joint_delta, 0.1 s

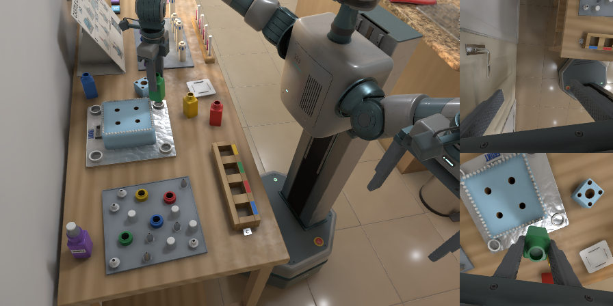R joints 123 52 -114 119 -72 83 -75, 511 -277 1029, 1 -1 -100, -68 -73 0, 43. L joints 15 130 9 98 134 -106 12, 348 522 1305, 0 0 -100, 0 -100 0, 128. Torso joints 659. Base. Camera 768 632 1767, -35 -55 -75, -89 45 9

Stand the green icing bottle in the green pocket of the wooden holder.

R496432521547517463547494 L501500500500500500500500 B500500500
